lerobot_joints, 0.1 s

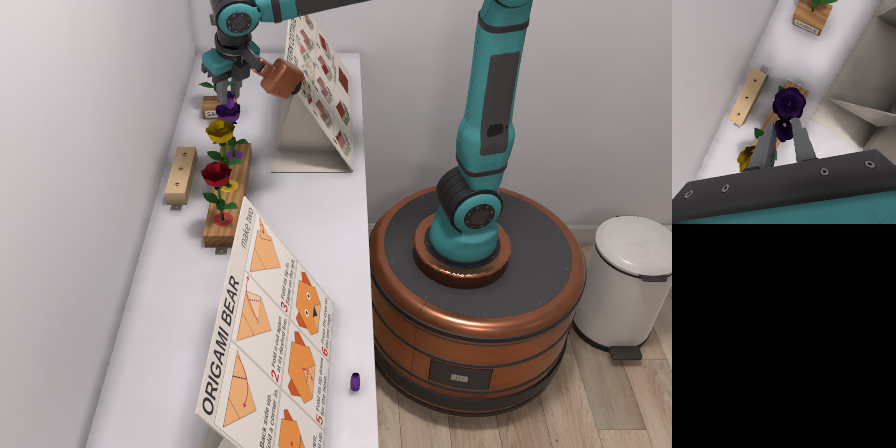R joints 20 -5 102 -13 76 -116, 580 -239 218, 4 -25 -97, -99 -15 0, 22. Base. Camera 1110 989 1048, -40 -62 -67, -84 55 0
{"j1.pos": 19.7, "j2.pos": -5.3, "j3.pos": 102.1, "j4.pos": -13.3, "j5.pos": 76.5, "j6.pos": -115.7, "grip.pos": 20, "forward.pos": 0.0, "left.pos": 0.0, "turn_left.pos": 0.0}

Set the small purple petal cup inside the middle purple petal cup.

{"j1.pos": 21.6, "j2.pos": -5.3, "j3.pos": 102.5, "j4.pos": -13.3, "j5.pos": 75.3, "j6.pos": -117.4, "grip.pos": 19, "forward.pos": 0.0, "left.pos": -0.1, "turn_left.pos": 0.0}
